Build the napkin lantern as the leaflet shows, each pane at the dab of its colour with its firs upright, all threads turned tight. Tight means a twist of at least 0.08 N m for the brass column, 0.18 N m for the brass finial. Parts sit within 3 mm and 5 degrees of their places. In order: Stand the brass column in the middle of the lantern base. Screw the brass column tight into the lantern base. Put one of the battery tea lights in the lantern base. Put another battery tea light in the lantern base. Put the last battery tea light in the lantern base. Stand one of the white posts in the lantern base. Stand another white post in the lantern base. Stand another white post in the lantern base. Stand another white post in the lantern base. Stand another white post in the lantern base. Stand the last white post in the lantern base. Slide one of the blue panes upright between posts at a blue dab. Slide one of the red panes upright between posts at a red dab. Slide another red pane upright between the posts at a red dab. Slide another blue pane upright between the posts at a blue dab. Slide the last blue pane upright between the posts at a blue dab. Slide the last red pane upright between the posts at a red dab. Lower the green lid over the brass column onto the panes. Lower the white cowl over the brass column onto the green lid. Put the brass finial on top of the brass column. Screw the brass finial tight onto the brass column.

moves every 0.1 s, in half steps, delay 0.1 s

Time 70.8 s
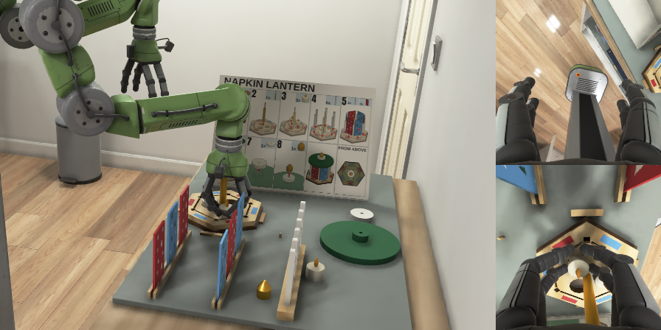C522 R492651558500600500402500518006t518488644i518510643m482523646r482476646e422584526 L433608638500600500565500424126t518574647i518426647m482426647r482574647e364562608

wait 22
Rt500496501i500504501m500491497r500509497
Rt500487502i500515503m500502499r500499499
Rt500478503i500524504m500511500r500490500
Rt500480502i500523503m500513500r500487500
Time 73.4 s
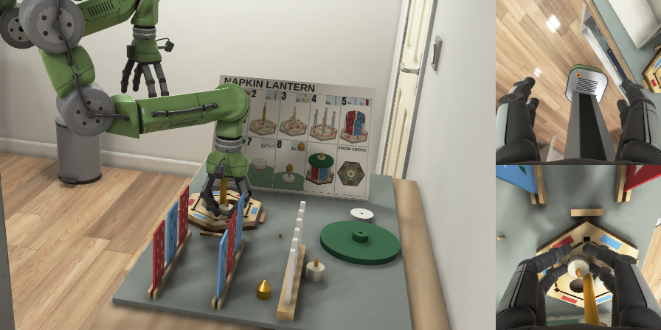C522 R492651558500600500402500518022t518479645i518518645m482525646r482475646e422584526 L433608638500600500565500424126t518574647i518426647m482426647r482574647e364562608

Rm500512501
Rm500506500
hold
hold
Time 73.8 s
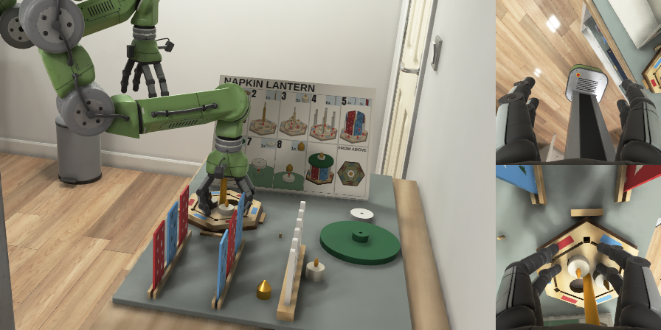C522 R492651558500600500402500518057t518463647i518537647m482537646r482463646e422584526 L433608638500600500565500424126t518574647i518426647m482426647r482574647e364562608

R500496498r500500501
R500494498
R500484500
R500472500500496500500
R514456489500486500500
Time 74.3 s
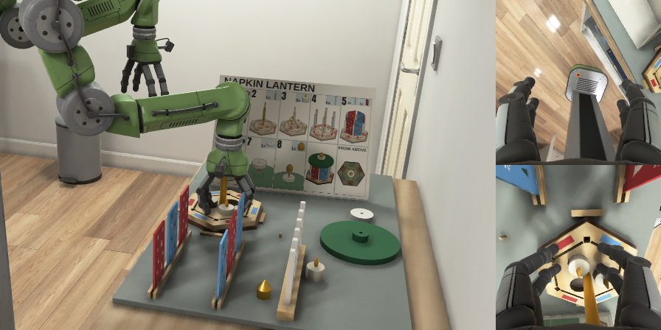C522 R492649558500600500402500518057t518463647i518537647m482537646r482463647e422584526 L433608638500600500565500424126t518574647i518426647m482426647r482574647e364562608

R534442474500476500500
R558432461500464502500
R577428452500454502500
R587428444500448500500
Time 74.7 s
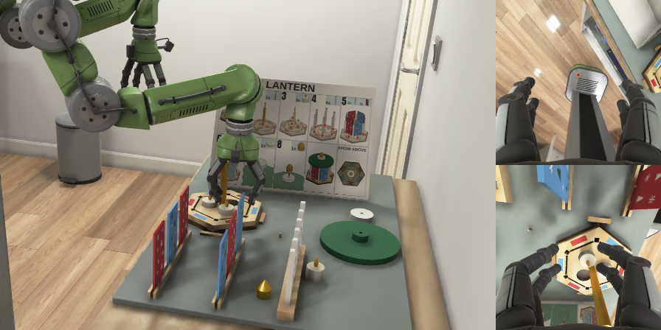C522 R501635552500600500400500496058t518463647i518537647m482537646r482463647e431581529 L433608638500600500565500424126t518574647i518426647m482426647r482574647e364562608

R592432437498444500500
R593438428498442498500
R589446421500440498500
R585458418500438498500
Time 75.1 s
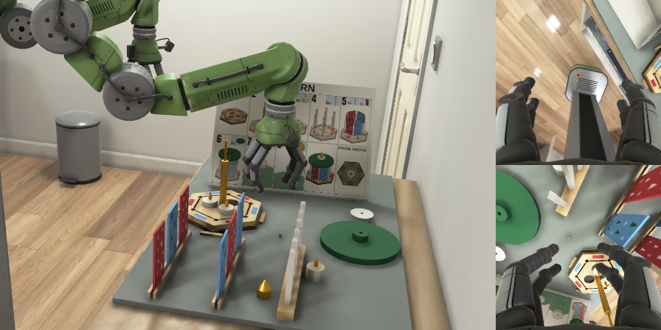C522 R522622538500600500410500456058t518463647i518537647m482537646r482463647e449573528 L433608638500600500565500424126t518574647i518426647m482426647r482574647e364562608

R582470416498440498500
R573486420498444498500
R563504424500448498500
R548526430500454498500
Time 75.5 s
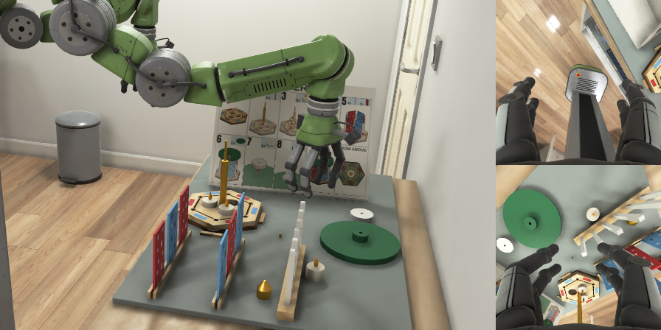C522 R539617520499600500437500423058t518463647i518537647m482537646r482463647e464565523 L433608638500600500565500424126t518574647i518426647m482426647r482574647e364562608

R534546439500462498500
R516568452498470498500
R501584463498478498500
R489588474500484498500
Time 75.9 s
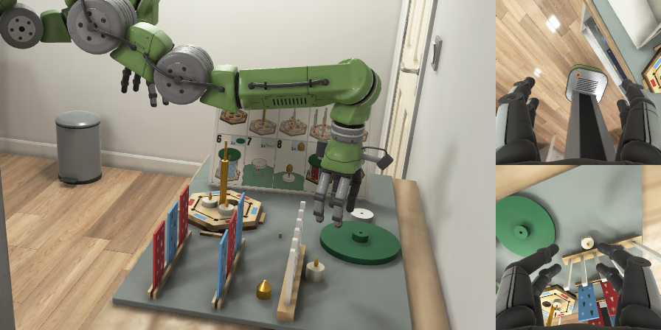C522 R546628507499600500459500409058t518463647i518537647m482537646r482463647e470564518 L433608638500600500565500424126t518574647i518426647m482426647r482574647e364562608

R482584481499490496500
R482564491
R486540499500498498500
R492516501
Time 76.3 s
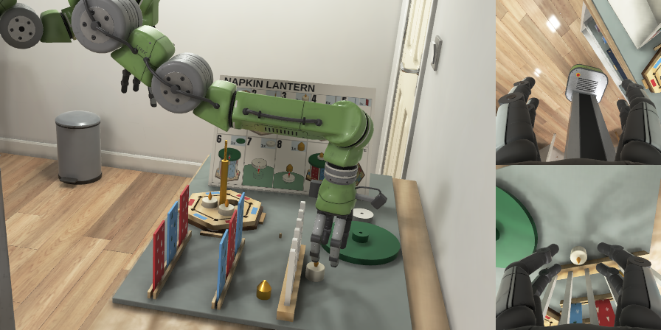C522 R543644503500600500465500406058t518463647i518537647m482537646r482463647e468567517 L433608638500600500565500424126t518574647i518426647m482426647r482574647e364562608

R496504501
hold
hold
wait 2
R496498503
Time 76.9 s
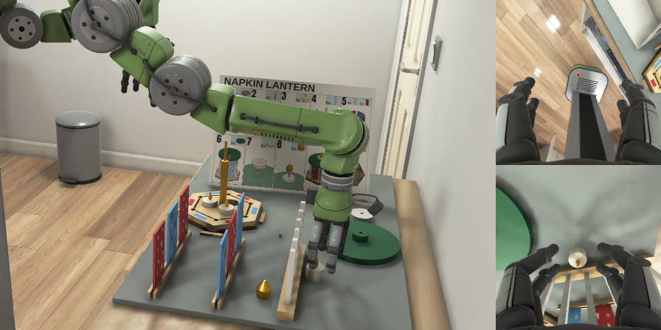C522 R543645503500600500465500406058t518463647i518537647m482537646r482463647e468568517 L433608638500600500565500424126t518574647i518426647m482426647r482574647e364562608

hold
hold
R496512503t500501500i500499500m500499500r500501500
R497526505t500507500i500493500m500493500r500507500
R497532505t500512500i500488500m500488500r500512500
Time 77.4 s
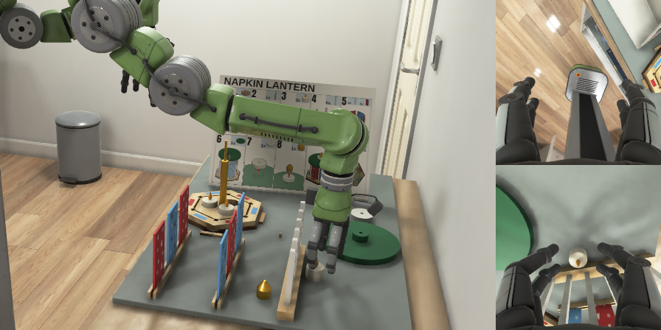C522 R542647504500600500465500406057t518464647i518537647m482537646r482463647e468568517 L433608638500600500565500424126t518574647i518426647m482426647r482574647e364562608

R500528500t500512500i500488500m500488500r500513500
R498518500t500512500i500488500m500488500r500513500
R498504500t500513500i500488500m500488500r500513500
Rt500503500i500497500m500499500r500503499
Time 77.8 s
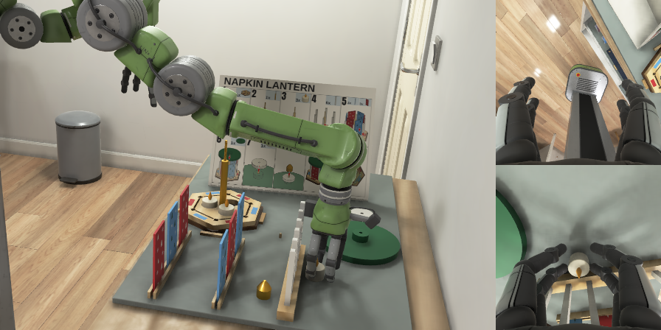C522 R543653504500600500465500406028t518479647i518523647m482525647r482476648e470568517 L433608638500600500565500424126t518574647i518426647m482426647r482574647e364562608

Rt500500499i500497498m500494498r500507497
Rt500502497i500494496m500488495r500512494
R498498500t500505497i500491496m500486495r500515495
R498486500
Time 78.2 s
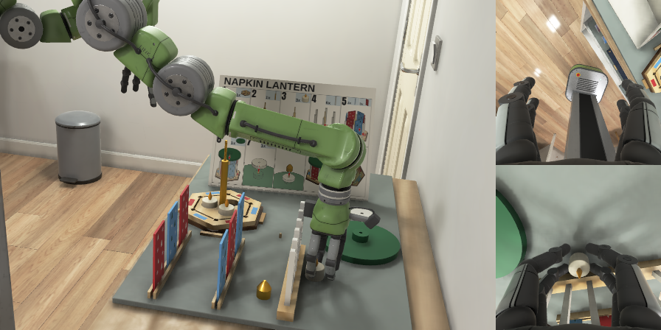C522 R543653504500600500465500406016t518483645i518516644m482525647r482477646e470568517 L433608638500600500565500424126t518574647i518426647m482426647r482574647e364562608

R499472506500496500500i500497499
R509466529500490500500
R518466554500482500500
R520470578500476500500
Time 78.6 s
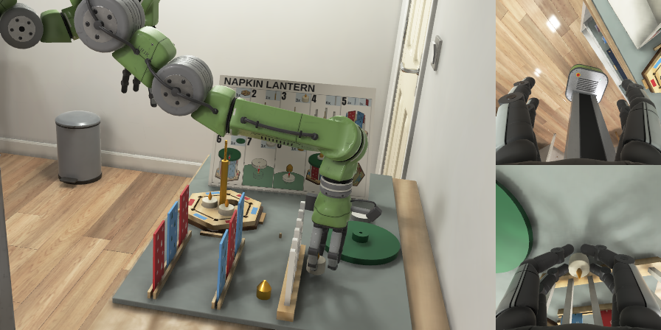C522 R544647508500600500470500405008t518486644i518511643m482524646r482477646e470567519 L433608638500600500565500424126t518574647i518426647m482426647r482574647e364562608

R515474595500474500500
R505478607500474500500
R494484613500472500500
R476488616502474500500
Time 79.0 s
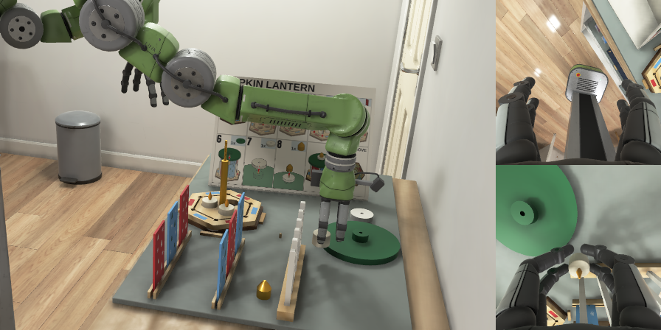C522 R547643529500600499489499401008t518486644i518511643m482524646r482477647e471566528 L433608638500600500565500424126t518574647i518426647m482426647r482574647e364562608

R460492615502476500500
R443498612502480500500
R432500608500484500500
R420502598500486500500
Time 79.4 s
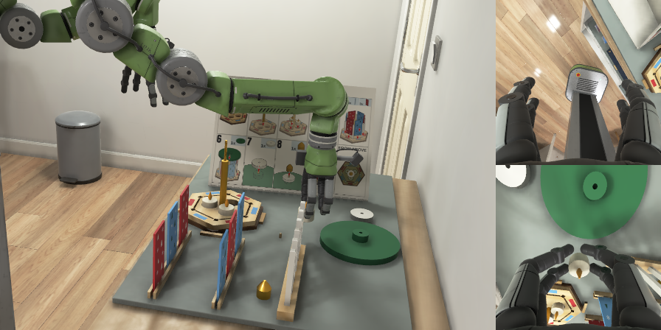C522 R540642551500600500505500400008t518486644i518511643m482524646r482477647e464569535 L433608638500600500565500424126t518574647i518426647m482426647r482574647e364562608

R412504589502486500500
R408506576502486502500
R410506563500488502500
R413506548500486500500
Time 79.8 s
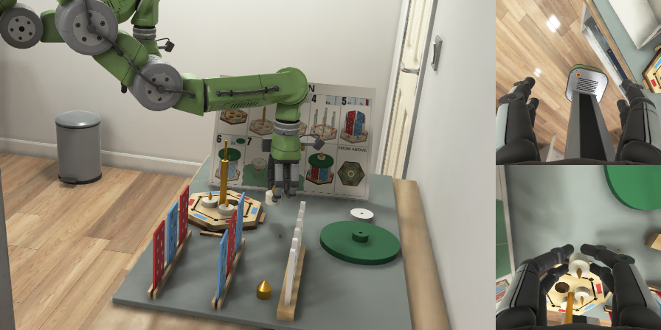C522 R519643572500600499517499401008t518486644i518511643m482524646r482477647e448575540 L433608638500600500565500424126t518574647i518426647m482426647r482574647e364562608

R419508535502484502500
R430506519502484502500
R444504504500484502500
R462502495500486502500
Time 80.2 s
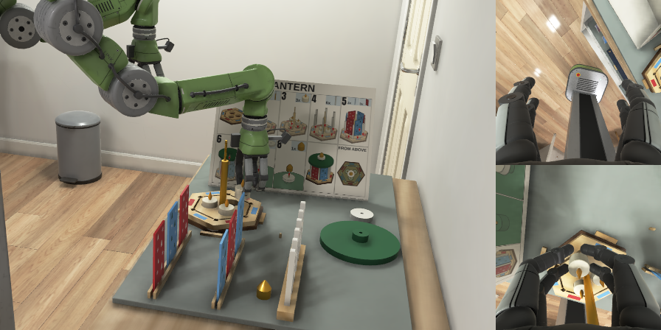C522 R503644579501600500528499404008t518486644i518511643m482524646r482477647e437578537 L433608638500600500565500424126t518574647i518426647m482426647r482574647e364562608

R480502491500492500500
R493504493500496500500
R499506496
R500504498
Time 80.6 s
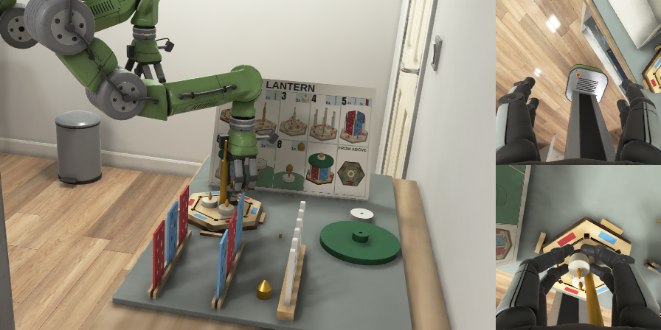C522 R499645578500600499533499406008t518486644i518511643m482524646r482477647e435578535 L433608638500600500565500424126t518574647i518426647m482426647r482574647e364562608

R498502500
hold
R498500498
hold
